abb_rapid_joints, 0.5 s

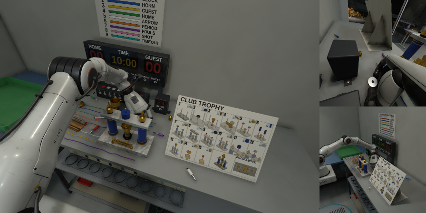R joints -12 64 58 -64 94 133, 756 -21 -2, 29 -18 -94, -63 -78 -4, 25, tips 23 34 155, 24 99 155, 9 62 106, -14 57 93, -31 56 84. Torso joints 574. Base. Camera 92 -240 634, 77 16 -62, 26 -96 8
MoveAbsJ [-11.7,64.4,58.3,-64.0,94.2,133.5], vmax, fine, tool0;
g_MoveTo 25.5;
Set_thumb [23.3,33.8,154.5];
Set_index [23.8,99.0,155.3];
Set_middle [8.6,62.1,105.5];
Set_ring [-14.2,57.1,93.5];
Set_little [-30.7,55.6,84.4];
Set_torso [573.6];
Set_base [0.0,0.0,0.0];

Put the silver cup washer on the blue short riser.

MoveAbsJ [-11.6,64.8,58.2,-63.5,93.5,133.8], vmax, fine, tool0;
g_MoveTo 23.5;
Set_thumb [24.3,37.8,154.5];
Set_index [24.0,98.8,156.6];
Set_middle [9.0,62.2,105.9];
Set_ring [-14.2,57.2,93.6];
Set_little [-30.4,55.6,84.4];
